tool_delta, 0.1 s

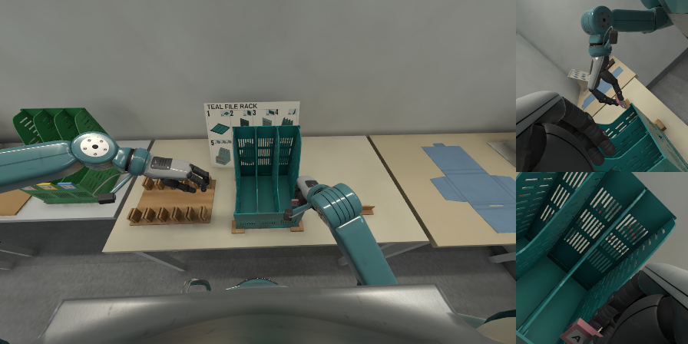R 132 493 260, -2 100 4, 1 -4 100, 3, tips 14 37 124, 21 54 126, 4 56 126. L -169 411 253, 31 95 6, -95 31 -8, 18, tips 15 -31 124, 21 -63 125, 4 -63 125. Base. Camera 681, 0 80 60, 100 0 0

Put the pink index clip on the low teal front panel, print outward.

R557491500500501500497t501512496i499490496m500496498 L500500500t500500500i500501500m500501500 B500500500
